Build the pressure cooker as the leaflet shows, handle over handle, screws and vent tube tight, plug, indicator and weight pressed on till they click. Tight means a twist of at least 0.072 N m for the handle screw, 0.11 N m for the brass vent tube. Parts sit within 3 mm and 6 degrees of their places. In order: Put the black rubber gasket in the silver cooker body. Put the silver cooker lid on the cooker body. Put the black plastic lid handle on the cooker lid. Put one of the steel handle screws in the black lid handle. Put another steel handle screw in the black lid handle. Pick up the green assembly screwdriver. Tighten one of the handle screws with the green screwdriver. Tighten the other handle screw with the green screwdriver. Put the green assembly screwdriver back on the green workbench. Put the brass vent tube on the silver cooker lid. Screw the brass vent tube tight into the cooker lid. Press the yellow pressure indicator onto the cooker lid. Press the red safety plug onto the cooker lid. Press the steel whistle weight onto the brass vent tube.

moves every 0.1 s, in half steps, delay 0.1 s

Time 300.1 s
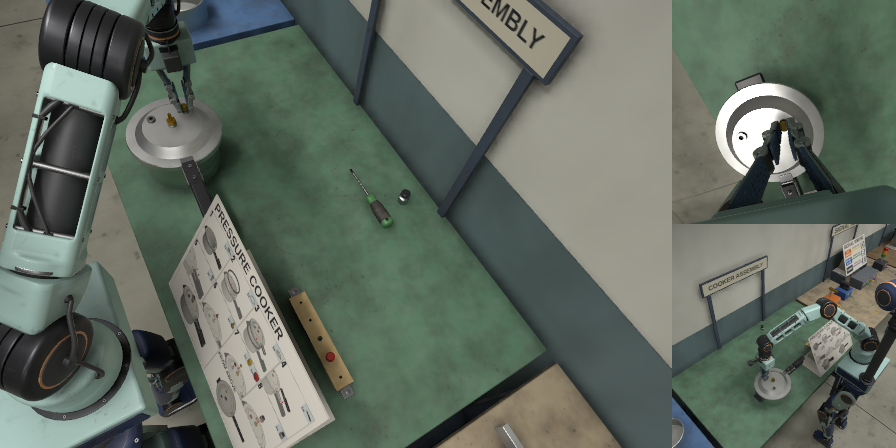C560 R433683434500600501592500540012e444584352

R500530498
R502532498
R502536498
R501504504500500500500
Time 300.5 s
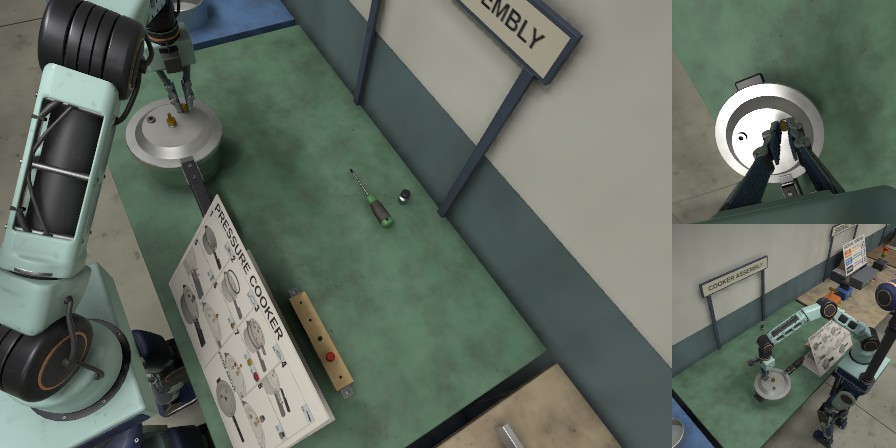C560 R433683434500600502592499540012e444584352

R502504502498500500500
hold
hold
hold
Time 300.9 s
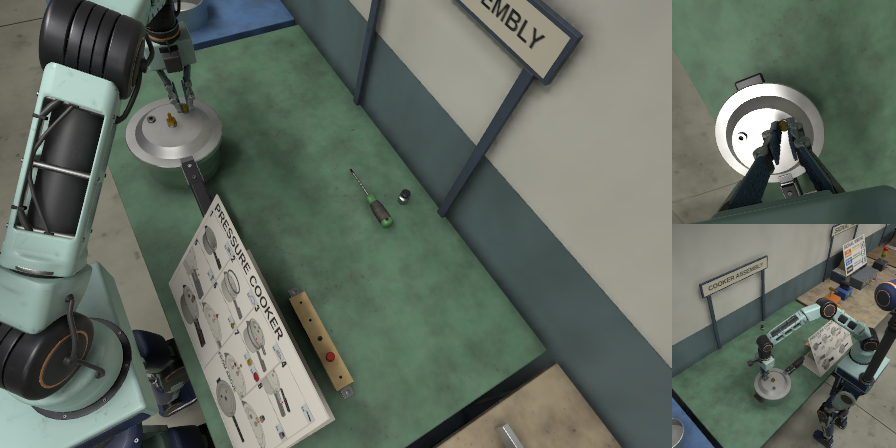C560 R433683434500600501592499540012e444584352

hold
R500504500
R500504498
hold
hold
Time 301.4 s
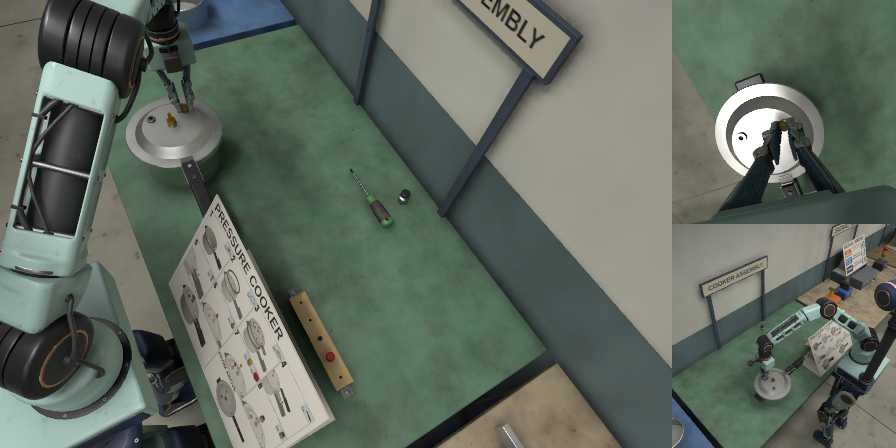C560 R433683434500600501592499540012e444584351

R500504498498500500515
hold
hold
hold
hold
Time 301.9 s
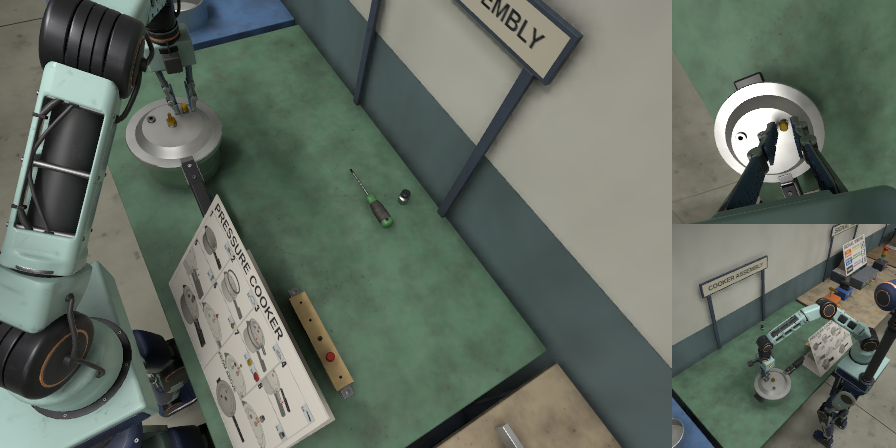C560 R433684433500600501592499540028e443584352

hold
R502494500
R502486500
R505472497
R513464488500500500512
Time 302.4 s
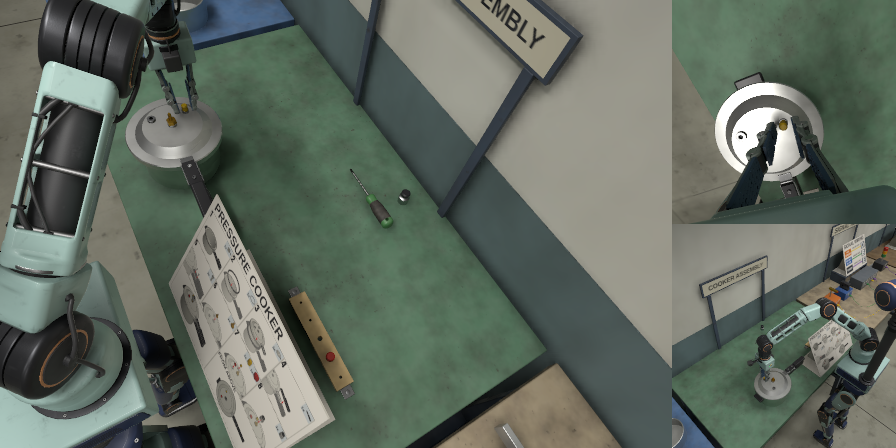C560 R433682433500600501592499540028e443584351

R531458472
R546460455
R564470438500498502500
R577486424
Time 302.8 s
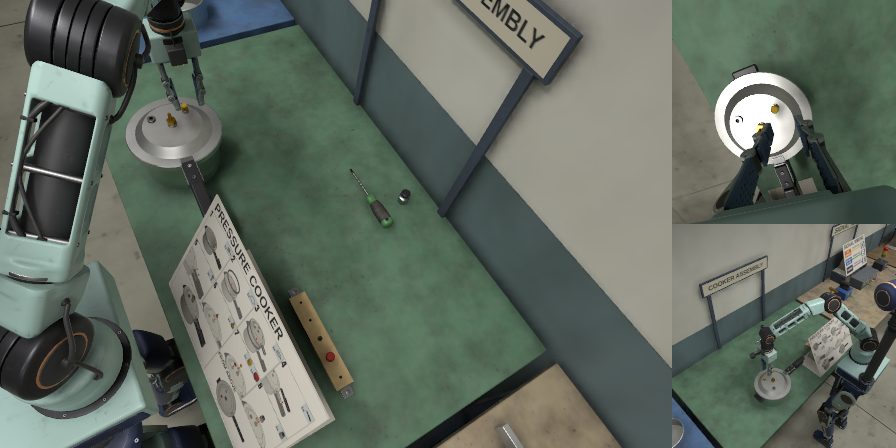C560 R439674428501600501592499540040e446577344

R582504419498498500500
R581518415498498500500
R578526412
R578530410498498500500
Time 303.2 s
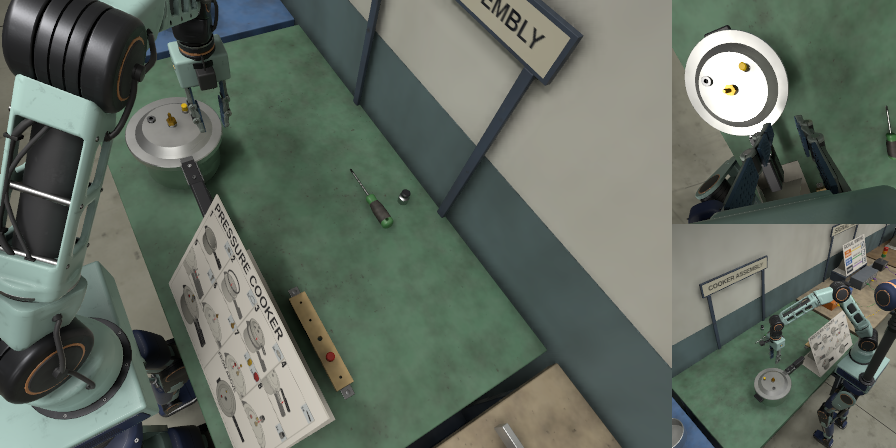C560 R454673413500600501591499541040e452568330

R576530412
R574530411498498500500
R572530409500496500500
R569530406
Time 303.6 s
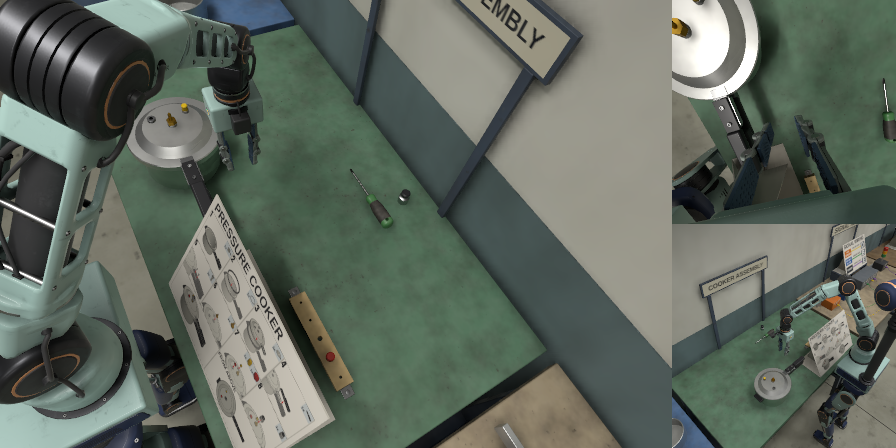C560 R473681390500600500590500543040e457563319

R567530404
R568532402498498500500
R565530403
R564532401498498500500
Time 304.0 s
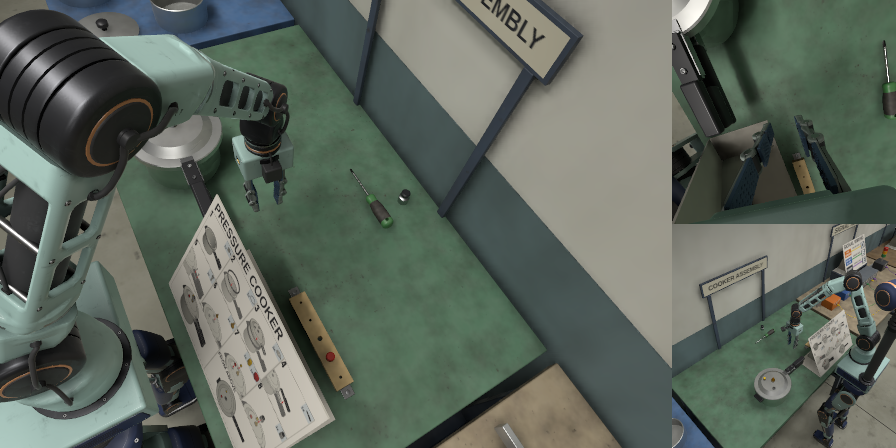C560 R488688369500600501589500545040e461561308

R562530401
R558530400500498500500
R556532397500496500500
R557532395
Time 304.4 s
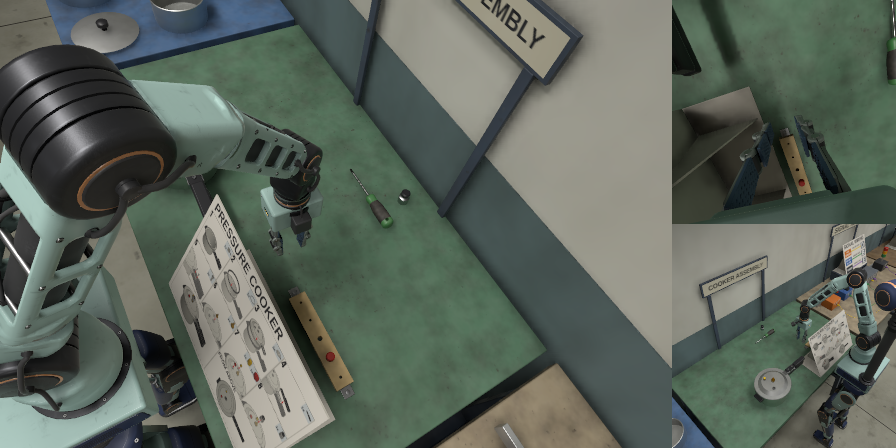C560 R501695347500600501589500546040e466561299

R552530399498498498500
R551530396498498498500
R549532394
R549532394498498500500
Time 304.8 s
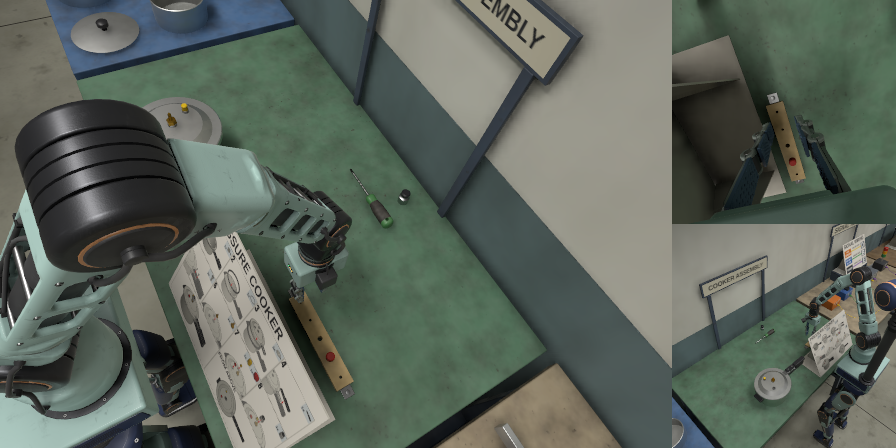C560 R513702324500600500588500548040e472563289

R541530402
R534526417500498498500
R525520440
R517514461
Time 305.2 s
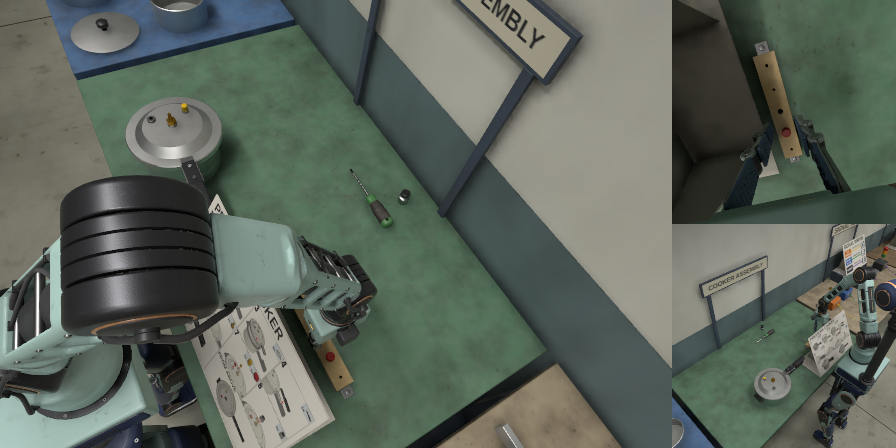C560 R522708303500600500587500549040e478567279

R508506483498500500500
hold
R500500500
hold
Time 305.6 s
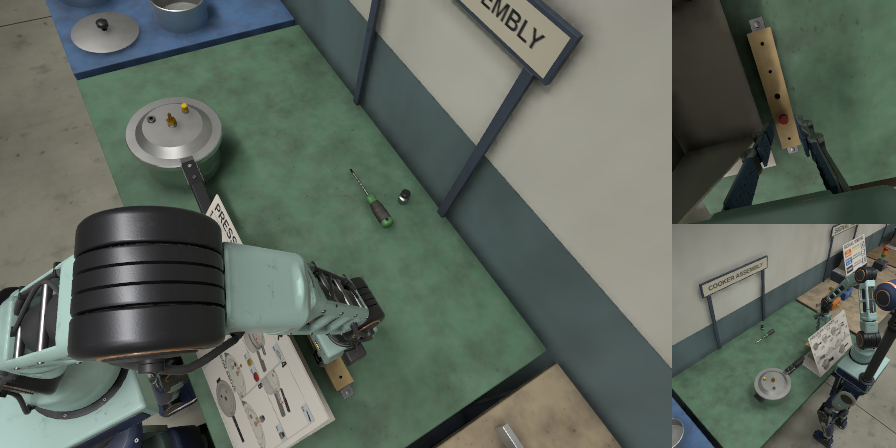C560 R524710298500600500587500550040e479568276

hold
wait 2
R500504500500500500492
R500512500
R498522500
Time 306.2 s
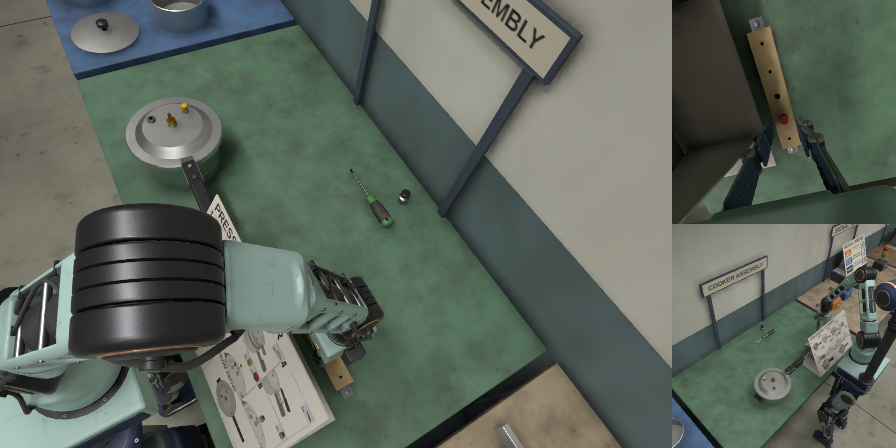C560 R524710298500600500587500550039e480569276

R498526500
R498526502
R500520502
R500514500
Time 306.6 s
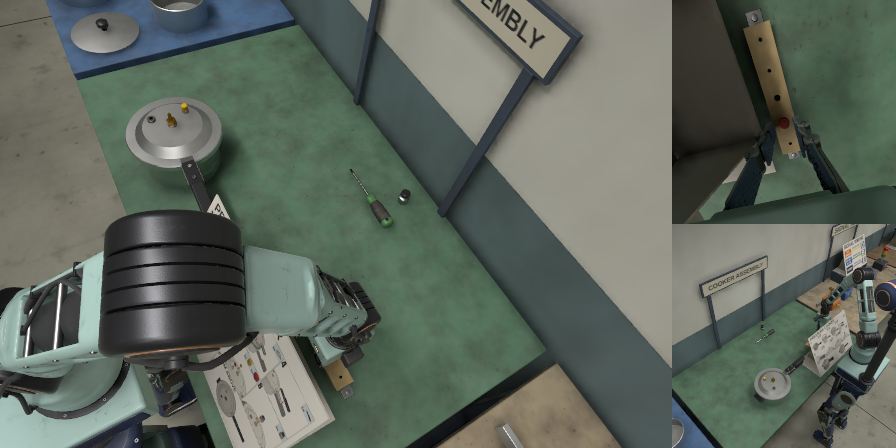C560 R524715298500600500587500550032e483571277

R502508500
R500504500
hold
hold
